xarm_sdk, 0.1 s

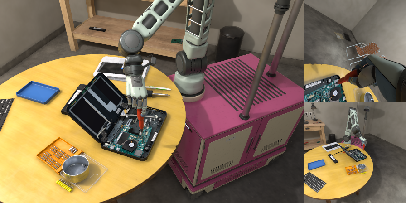R 689 279 945, 9 9 -99, 16 98 10, 3, tips 14 33 104, 16 62 108, 5 34 54, -8 32 49, -18 32 45. Camera 917 862 1523, -32 -68 -66, -91 42 0
arm.set_servo_cartesian([688.9, 278.9, 944.6, 174.2, 4.1, 170.1])
arm.set_gripper_position(29)
arm.move_thumb(13.7, 32.7, 104.0)
arm.move_index(15.9, 61.8, 107.9)
arm.move_middle(4.9, 34.3, 53.9)
arm.move_ring(-8.1, 31.8, 49.4)
arm.move_little(-17.6, 32.0, 45.4)

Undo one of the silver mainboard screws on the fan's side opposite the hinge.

arm.set_servo_cartesian([690.8, 280.6, 943.5, 174.0, 3.6, 183.7])
arm.set_gripper_position(0)
arm.move_thumb(14.8, 44.8, 99.5)
arm.move_index(16.2, 47.7, 105.5)
arm.move_ring(-8.3, 31.7, 49.7)
arm.move_little(-17.1, 32.0, 45.4)
